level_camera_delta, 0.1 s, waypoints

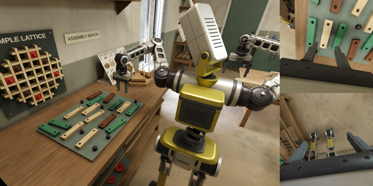R 611 337 886, 0 100 0, 89 0 -46, 110. L -98 469 858, 1 100 1, -89 0 45, 48. Base. Camera 632, 2 49 87, 100 -3 0

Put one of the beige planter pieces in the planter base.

R500500500 L502585501499501501500 B499500500
